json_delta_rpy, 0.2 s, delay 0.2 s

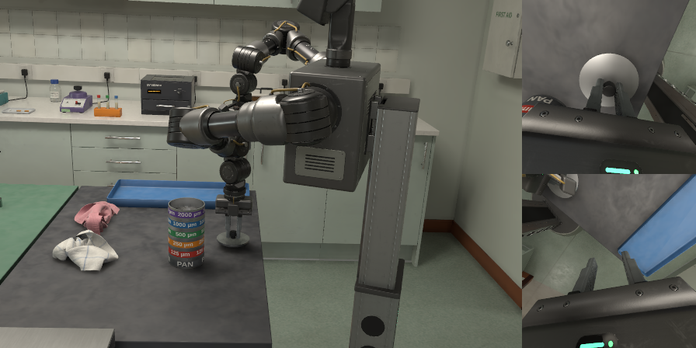R 400 -301 271, 0 0 -100, 96 -26 0, 44. L 346 -91 41, 0 0 -100, -96 -26 0, 21. Base. Camera -168 1400 743, 27 -92 -30, -96 -29 5

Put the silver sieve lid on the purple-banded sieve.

{"left": {"position": {"x": 0.3, "y": 0.2, "z": 46.4}, "grip": 0.01}}
